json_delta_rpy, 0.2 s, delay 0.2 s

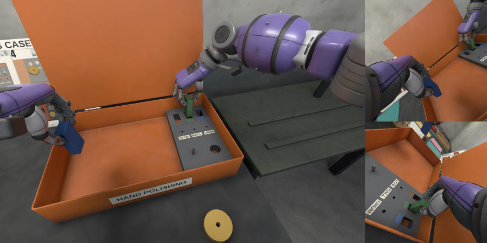R 632 -131 106, 19 -3 -98, 1 100 -3, 15, tips 15 30 125, 25 59 126, 7 60 125, -10 43 56. L 453 165 212, 21 -2 -98, -97 9 -21, 30, tips 15 -22 125, 24 -67 126, 6 -67 126, -10 -43 56. Base. Head -12 44. Camera 180 -17 453, 70 -15 -69, -21 -98 0

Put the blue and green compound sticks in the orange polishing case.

{"right": {"position": {"x": 0.1, "y": 0.2, "z": -3.6}, "grip": 0.00}, "left": {"grip": 0.16}}
